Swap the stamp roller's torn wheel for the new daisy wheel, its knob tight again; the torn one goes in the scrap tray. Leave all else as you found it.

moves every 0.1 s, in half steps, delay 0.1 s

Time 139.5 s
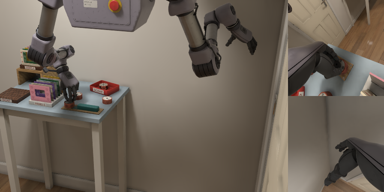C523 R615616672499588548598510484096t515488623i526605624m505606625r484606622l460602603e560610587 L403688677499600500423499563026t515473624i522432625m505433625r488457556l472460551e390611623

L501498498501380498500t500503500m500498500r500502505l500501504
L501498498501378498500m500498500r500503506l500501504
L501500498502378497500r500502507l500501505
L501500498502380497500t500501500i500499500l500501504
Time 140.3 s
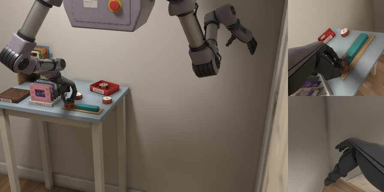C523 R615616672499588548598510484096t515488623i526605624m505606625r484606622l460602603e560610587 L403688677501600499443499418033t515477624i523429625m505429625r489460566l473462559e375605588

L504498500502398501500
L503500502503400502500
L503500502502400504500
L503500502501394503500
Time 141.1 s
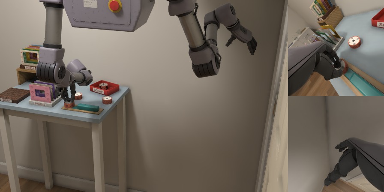C523 R615616672499588548598510483096t515488623i526605624m505606625r484606622l460602603e560610587 L404688677502600500579499439033t515477624i523429625m505429625r489460566l473462559e410616582

L501498503498378503500t500499500
L501498503498378503500
L501498503497378501500t500494499i500502500m500502500r500500499l500500499
L497498501497380501500t500498500r500500501l500500501
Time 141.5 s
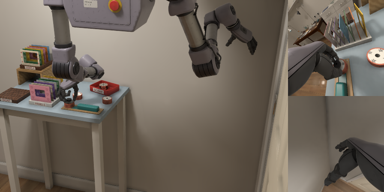C523 R615616672499588548598510483096t515488623i526605624m505606625r484606622l460602603e560610587 L404689677501600501598499521033t515476624i523429625m505429625r489460566l473462559e420619601

L497498501497386501500t500497501i500505501m500504501r500500501
L499496502497410501500t500495501i499507501m500507501l500500501
L499496502496440500500t500492500i499510500m500509500
L500498500496468500500t500497499i500503499m500502499r500500499l500500499
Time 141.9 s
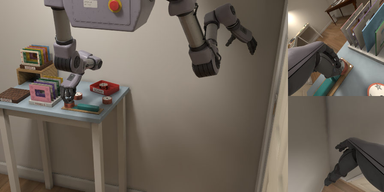C523 R615616672499588548598510483096t515488623i526605624m505606625r484606622l460602603e560610587 L404688678500600501560499580022t515471625i522434626m505435626r489460567l473462560e418617619

Lt501491497i500504498m500502498r500500497l500500498
Lt502484495i500506497m500505497l500500497
L501500498500500500500t502483495i499508497m500507497r500500497
Li499509497m500508497r500500497l500500498
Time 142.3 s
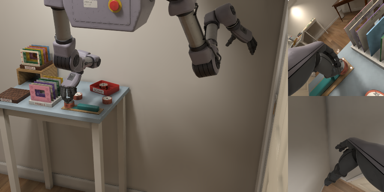C523 R615616672499588548598510483096t515488623i526605624m505606625r484606622l460602603e560610587 L404688678500600500552500585019t514469624i522435625m505436625r489460564l473462558e417617622

Lr500500497l500500498
Lt503485496r500500497l500500498
Li499509498r500500497l500500498
L500500500500504500500
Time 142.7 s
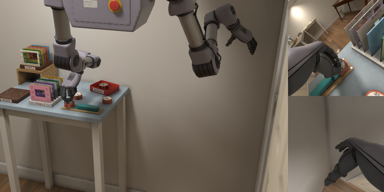C523 R615616672499588548598510483096t515488623i526605624m505606625r484606622l460602603e560610587 L404688677500600500552500585019t514469624i522435625m505436625r489460560l473462555e417617622

L500500500500520500500t503485495r500499497l500499498
L500500500500544500500
L500500500500576500500
L501500498500602500500t501485495i499510497m500506498r500499499l500499498
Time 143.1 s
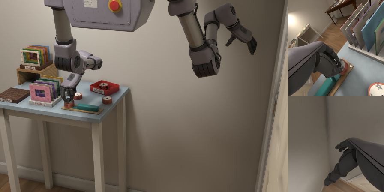C523 R615616672499588548598510483096t515488623i526605624m505606625r484606622l460602603e560610587 L404688678500600500569500572018t516469624i522435626m505437625r488459557l473461553e418617620

L501500498502612501500
L501500498502616501500
L501500498502618501500
L501498498502620501500
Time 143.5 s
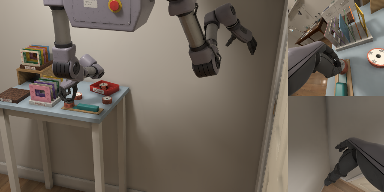C523 R615616672499588548598510483096t515488623i526605624m505606625r484606622l460602603e560610587 L404688677500600499600500501018t516469624i522435625m505437625r488458556l472461551e420619602

L501498498503618499500
L498500499501618498500
L499500497501616498500t500485496r500499500l500499500
L501498498503614499500
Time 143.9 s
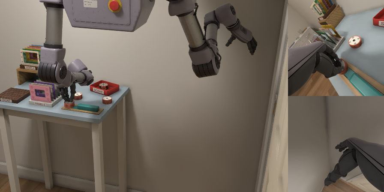C523 R615616672499588548598510484096t515488623i526605624m505606625r484606622l460602603e560610587 L404688677500600499568499426018t516469624i522435625m505437625r488458556l472460551e411616583

L501498498503612499500
L500500500501606498500
L500500500499602497500
L500498500501598498500
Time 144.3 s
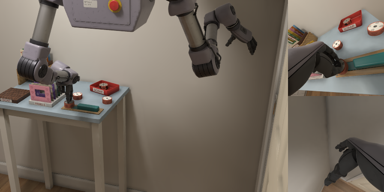C523 R615616672499588548598510484096t515488623i526605624m505606625r484606622l460602603e560610587 L404688677499600500496500400018t515469624i522435625m505436625r488457556l472460551e394611578

L500498500501598498500
L500500500499598497500
L500500500498602499500
L500498500498610499500
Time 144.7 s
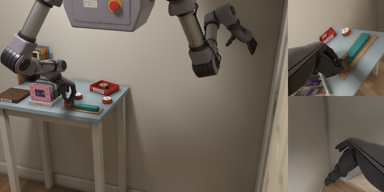C523 R615616672499588548598510483096t515488623i526605624m505606625r484606622l460602603e560610587 L403689677499600500432500427018t515469624i522435625m505436625r488457556l472460551e376606586

L500498500498614499500
L501498503497618498500
L502500501497616498500
L502500501498616499500
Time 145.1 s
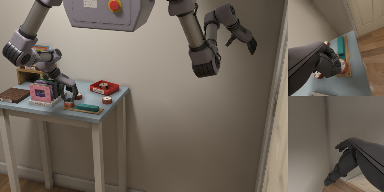C523 R615616672499588548598510483096t515488623i526605624m505606625r484606622l460602603e560610587 L403688677499600501400499498018t515469624i522435625m505437625r488457556l472460551e372605605

L500500500497618501500
L502500501496620502500
L502498501496616502500
L503498499496600502500
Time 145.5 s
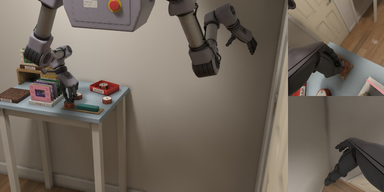C523 R615616672499588548598510483096t515488623i526605624m505606625r484606622l460602603e560610587 L403689678501600502431499573018t515469624i522435625m505437625r488457556l472460551e387610622

L501498498496578502500t501488496i499507498m500504498
L501498498498542503500t500496499i500502499m500501499
L501500498498512503500t500501500i500499500m500499500
L499500497498486503500
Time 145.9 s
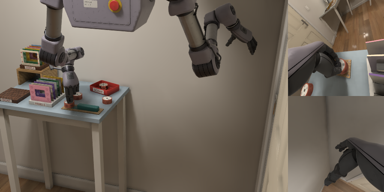C523 R615616672499588548598510483096t515488623i526605624m505606625r484606622l460602603e560610587 L404688678501600501470500595020t515470624i522434625m505436625r488457556l472460551e401613628

L500500500499466502500t500501500m500499500
L498500499500432500500i500499500m500499500
L498500499500402500500t500502500i500497500m500497500
L497500498500384500500t500507500i501493500m500494500r500501503l500501502
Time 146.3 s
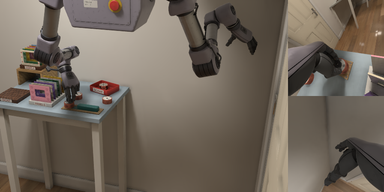C523 R615616672499588548598510484096t515488623i526605624m505606625r484606622l460602603e560610587 L404689678500600501439499579023t515472624i522433625m505435625r488457556l472460551e395612626

L499500497501382498500r500502506l500501504
L500500496501380498500t500504500i500498500r500503507l500501504
L500498496501380498500i500501500r500501505l500501504
L501500498501378498500r500500504l500501504
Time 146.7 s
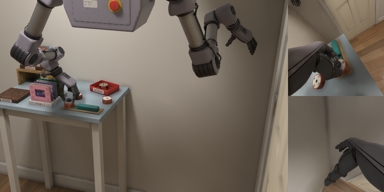C523 R615616672499588548598510484096t515488623i526605624m505606625r484606622l460602603e560610587 L403689677499600500400499507035t515478624i523427625m505429625r489460563l473461555e377607612

L501500498501382498500l500501503
L501500498503384499500l500501502
L503500499503392499500
L503500499503394499500
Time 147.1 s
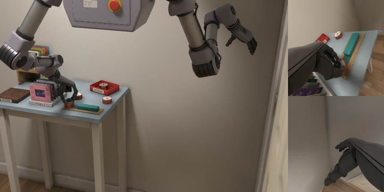C523 R615616672499588548598510484096t515488623i526605624m505606625r484606622l460602603e560610587 L403688677500600498428499431034t515478624i523428625m505429625r489460566l473462559e372604593

L503500499504400500500
L503500499503400502500
L504500500501400503500
L503500502501400503500
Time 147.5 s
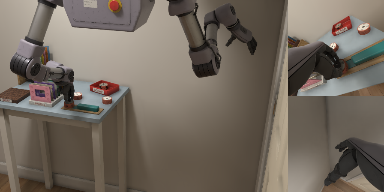C523 R615616672499588548598510483096t515488623i526605624m505606625r484606622l460602603e560610587 L404688677501600499490499400034t515478624i523428625m505429625r489460566l473462559e387609579

L503500502502392504500
L502500501501384503500
L502498504501380503500
L501498503501378503500
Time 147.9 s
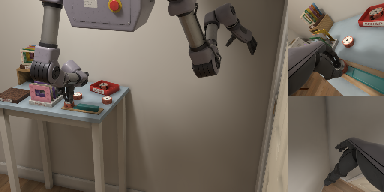C523 R615616672499588548598510483096t515488623i526605624m505606625r484606622l460602603e560610587 L404689677502600499564499423034t515478624i523428625m505429625r489460566l473462559e405615579

L501500503500380504500
L501500503498380503500t500498500i500502500m500501500
L501498503499380502500t500496500
L499498502497380501500t501492498i500504499m500503499r500500499l500500499
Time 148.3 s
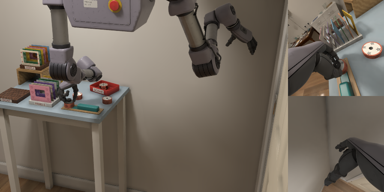C523 R615616672499588548598510483096t515488623i526605624m505606625r484606622l460602603e560610587 L404689677501600501600499497033t515477624i523429625m505429625r489460566l473462559e419619595

L499498502497380501500t500498500i500502500m500502500r500500501l500500501
L499496502497384501500t500498500m500501500r500501500l500500501
L498496499496404502500t500495499i500503500m500502500r500500499l500500499
L498496499494434501500t500501500i500501500m500500501r500500501l500500499
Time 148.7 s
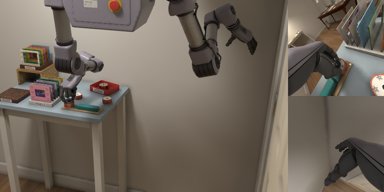C523 R615616672499588548598510483096t515488623i526605624m505606625r484606622l460602603e560610587 L404689678501600502569498572026t515473624i522432625m505431625r489460566l473462560e419618615

L501498498497466501500t500499501i500504500m500503501r500500501l500500501
L500500500t500503501i500500501m500506500l500500501
L502500501i500499500
Li500499500m500506500
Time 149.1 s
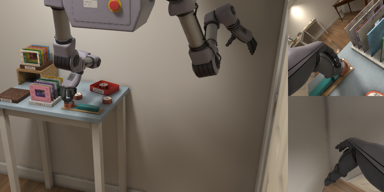C523 R615616672499588548598510483096t515488623i526605624m505606625r484606622l460602603e560610587 L404688677499600500552500585023t515473625i522433626m505436625r489460566l473462560e417617622

Lt500495499i500505499m500501499r500500499
Lt501489498i499507499m500503499r500500497l500500498
Lt500491498m500502498
Lt501491498i500505499m500504498r500500497l500500497
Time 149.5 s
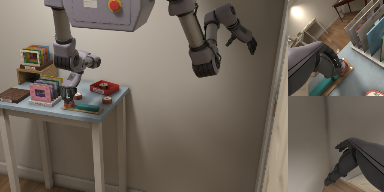C523 R615616672499588548598510483096t515488623i526605624m505606625r484606622l460602603e560610587 L404688678500600500552500585020t515471624i522435626m505437625r489460564l473462558e417617622

L500500500500502500500t501489497i499507498m500506497r500500497
L500500500500518500500r500500497l500500498
L500500500500542500500t501489497i499508498m500506498r500500497l500500498
L500500500500572500500r500499497l500500498
L501500498500598500500t501488497l500500498
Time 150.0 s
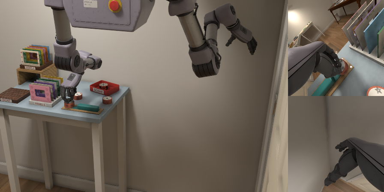C523 R615616672499588548598510483096t515488623i526605624m505606625r484606622l460602603e560610587 L404688678500600500564500577019t515470624i522435626m505438625r489460560l473462555e418617620

L501500498500614500500t501486496i499509498m500506498r500499498l500499498
L501502498500618500500t501484495i499510497m500507497r500499498l500499498
L501500498502618501500l500499498
L501500498503616499500t502484495r500499499
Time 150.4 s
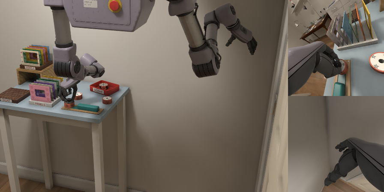C523 R615616672499588548598510483096t515488623i526605624m505606625r484606622l460602603e560610587 L404688678500600499599500513018t515470624i522436626m505438625r488459557l473462553e420619602

L501502498501616498500r500499499l500499499
L501500498501618498500
L502500497501618498500
L502502497501616498500
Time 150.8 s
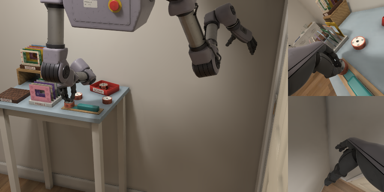C523 R615616672499588548598510484096t515488623i526605624m505606625r484606622l460602603e560610587 L404688677500600499576500435018t515470624i522435626m505438625r488457556l472461551e412617584

L501500498502612497500
L501500498502606497500
L501500498502602497500
L500500500501598498500
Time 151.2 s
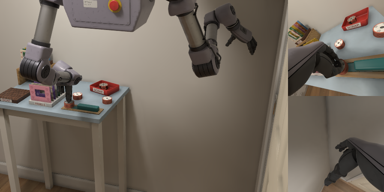C523 R615616672499588548598510484096t515488623i526605624m505606625r484606622l460602603e560610587 L404689677499600500506500400018t515469624i522435626m505438625r488457556l472460551e394611578

L500500500500598500500
L500500500498600499500
L500500500498602499500
L500500500498606499500
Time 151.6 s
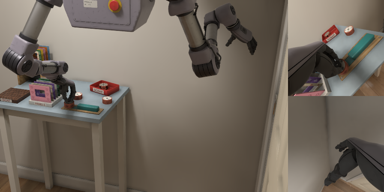C523 R615616672499588548598510483096t515488623i526605624m505606625r484606622l460602603e560610587 L403689677499600500440500420018t515470624i522436626m505438625r488457556l472460551e377606586

L500500500498614499500
L500500500498618499500
L500500500497618498500
L500500500496618500500
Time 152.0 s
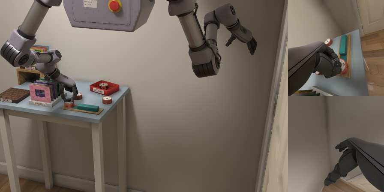C523 R615616672499588548598510483096t515488623i526605624m505606625r484606622l460602603e560610587 L403689677499600502401499486018t515470624i522436626m505438625r488457556l472460551e372605604

L502500501497618501500
L502500501497618501500
L500500500496616502500
L500498500498602503500
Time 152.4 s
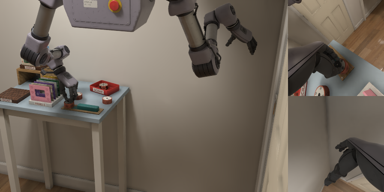C523 R615616672499588548598510483096t515488623i526605624m505606625r484606622l460602603e560610587 L403689678501600502423500564018t515470624i522436626m505438625r488457556l472460551e387610621

L501498498498582503500t501487496i499509497m500505498l500499500
L501500498498548503500t500495499i500503499m500502499
L500500500498514503500t500501500i500499500m500499500l500501500
L498498499498488503500l500501500
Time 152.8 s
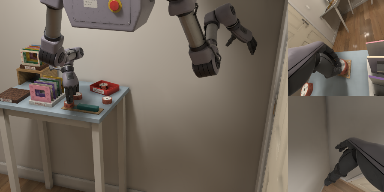C523 R615616672499588548598510483096t515488623i526605624m505606625r484606622l460602603e560610587 L404689678501600501470500595019t515470624i522435625m505438625r488457556l472460551e401613628

L498500499499470502500i500499500m500499500
L498500499499440502500t500501500i500499500
L498500499500408500500t500502500i500497500m500498500
L497500498500392500500t500507500i501495500m500493500r500501502l500501502
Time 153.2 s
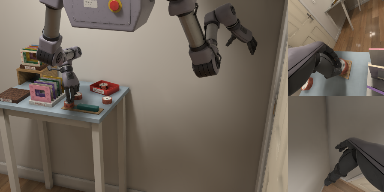C523 R615616672499588548598510483096t515488623i526605624m505606625r484606622l460602603e560610587 L404689678500600501450499587022t515472624i522433626m505436625r488457556l472461551e396612627

L499500497499386497500t500506500m500492500r500502506l500501504
L501500498499386497500t500503500r500503507l500502505
L500500496501386498500m500498500r500502506l500501505
L500500496501384498500r500500504l500500504
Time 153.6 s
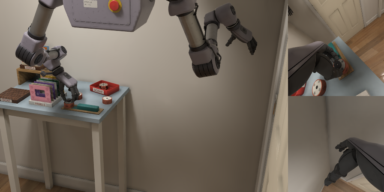C523 R615616672499588548598510484096t515488623i526605624m505606625r484606622l460602603e560610587 L403689677499600500404499527035t515478624i523429626m505428625r489460561l473462555e378608614

L502500497501388498500m500501500r500500503
L503500499503388499500
L503500499503390499500r500500501l500500501
L503500499503394499500
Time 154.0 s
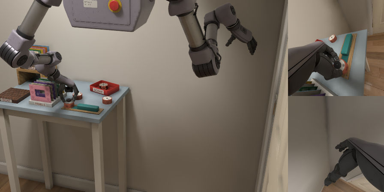C523 R615616672499588548598510484096t515488623i526605624m505606625r484606622l460602603e560610587 L403689677499600499414499449034t515478624i523428626m505429625r489460566l473462559e371604596

L503498499503400499500
L504498500502402501500
L503500499502400501500
L503500502502398504500
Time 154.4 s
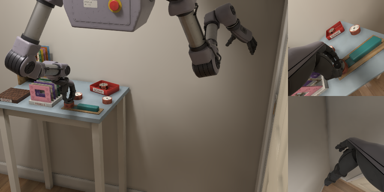C523 R615616672499588548598510483096t515488623i526605624m505606625r484606622l460602603e560610587 L403689677501600499470499405034t515478624i523428626m505429625r489460566l473462560e384608581

L503500502501392503500
L505500503501390503500
L502500501501388503500
L502500501501386503500t500498500i500502500m500502500
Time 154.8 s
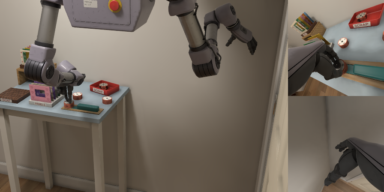C523 R615616672499588548598510483096t515488623i526605624m505606625r484606622l460602603e560610587 L404689677501600499543499410034t515478624i523428626m505429625r489460566l473462560e402614579

L501500503501384503500t500496500i500503500
L501498503501386503500t500492499i500505499m500504499r500500498l500500498
L501498503498386503500t501486497i499508498m500506498r500500497
L502498501498392503500t501489497r500500497l500500497
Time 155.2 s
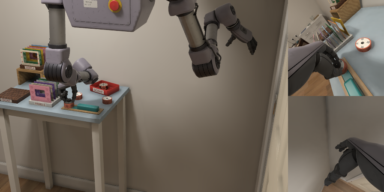C523 R615616672499588548598510483096t515488623i526605624m505606625r484606622l460602603e560610587 L404689677501600501595499468027t515474624i522432625m505431625r489460566l473462559e417618590

L501498503499416502500t501487496i499507498m500506498r500500497
L500498500497446501500t501489497r500500497l500500498
L498498499497474501500i499507498m500507498r500500497l500500498
Lt502489497m500508498r500500497l500500498
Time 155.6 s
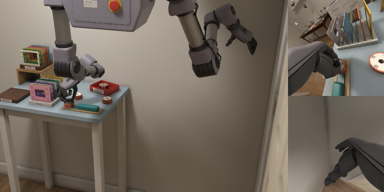C523 R615616672499588548598510483096t515488623i526605624m505606625r484606622l460602603e560610587 L404689677501600501596499527019t515468623i522435624m505433624r489460561l473462556e421619606

Lr500499497l500500498
Lt502488497i499507499l500499498
hold
Lr500499498l500499498
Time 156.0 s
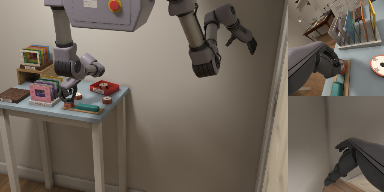C523 R615616672499588548598510483096t515488623i526605624m505606625r484606622l460602603e560610587 L404689678500600500595500530019t515469623i522436624m505434624r488459558l473462553e421619607

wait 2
Lt502487496r500499500l500499499
hold
L501500498
hold
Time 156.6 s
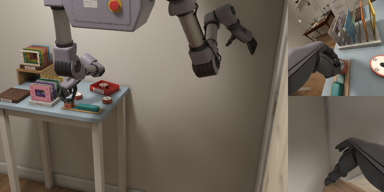C523 R615616672499588548598510483096t515488623i526605624m505606625r484606622l460602603e560610587 L404688678500600500595500530018t515469623i522436625m505434624r488457556l472460551e421619607

hold
L503502499500520500500
L503502499500544500500
L502502497500572500500
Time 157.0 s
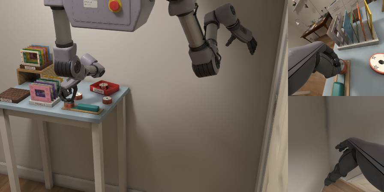C523 R615616672499588548598510483096t515488623i526605624m505606625r484606622l460602603e560610587 L404689678500600500598500522018t516468623i522435625m505435624r488457556l472460551e421619605

L502500497500596500500
L500500496500608500500
L499500497500612500500
L499500497501614498500
